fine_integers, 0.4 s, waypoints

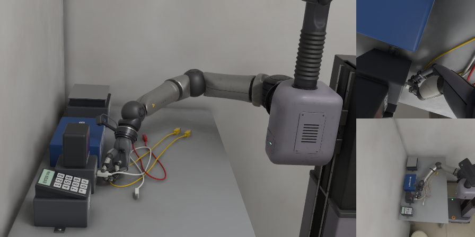R 580 68 41, 49 86 -12, -24 0 -97, 2, tips 8 33 103, 21 46 106, 5 50 106, -9 36 47. Base. Camera 495 1254 649, -8 -93 -35, -100 6 6
57980,6762,4073,-15863,6002,-2295,206,810,3327,10287,2075,4596,10633,527,4991,10565,-873,3628,4720,0,0,0

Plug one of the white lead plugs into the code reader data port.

59499,7069,4927,-15760,5999,-2412,0,1994,7371,7337,1299,1987,9178,341,2504,9014,-872,3636,4722,1,-3,1
